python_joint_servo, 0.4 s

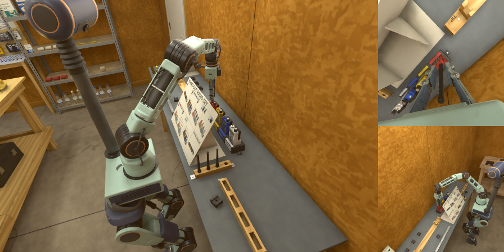R joints -11 41 41 74 -26 74 -96, 502 332 1016, 0 0 -100, 54 84 0, 26. Torso joints 330. Base. Camera 113 -617 1590, 19 77 -61, 95 -30 -9
arm.servo_j([-0.189, 0.709, 0.711, 1.296, -0.453, 1.295, -1.673])
arm.gripper.move(0.026)
torso.move(0.330)
base.move(0.000, 0.000, 0.000)

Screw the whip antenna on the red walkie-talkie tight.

arm.servo_j([-0.111, 0.764, 0.869, 1.296, -0.571, 1.335, -2.417])
arm.gripper.move(0.000)
